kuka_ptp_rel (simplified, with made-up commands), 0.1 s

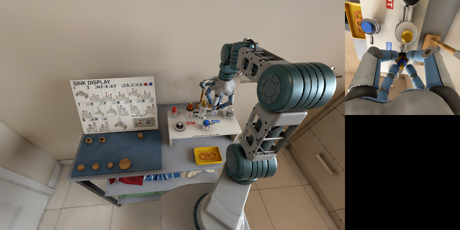R joints 39 -39 2 110 1 68 37, 512 -109 193, 0 0 -100, 79 -61 1, 32, tips 0 -26 157, 25 0 157, 0 26 157, -26 0 157. Torso joints 575. Base. Head -5 50. Camera 17 157 722, 64 -6 -77, -9 -100 0

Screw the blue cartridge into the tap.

PTP_REL {A1 0.86, A2 -1.29, A3 0.34, A4 -0.43, A5 -0.01, A6 0.05, A7 -10.22}
